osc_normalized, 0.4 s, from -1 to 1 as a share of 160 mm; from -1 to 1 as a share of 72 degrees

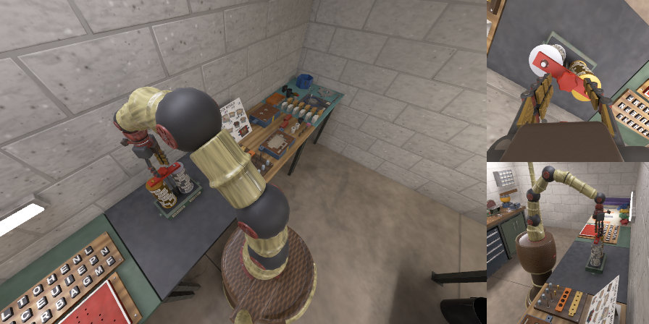R 624 38 329, -1 0 -100, -60 80 0, 64. Base. Camera 28 134 961, 39 -48 -79, -77 -64 1

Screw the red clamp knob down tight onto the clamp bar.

[-0.179, -0.138, 0.388, 0.000, 0.000, 0.000, 0.03, 0.000, 0.000, 0.000]
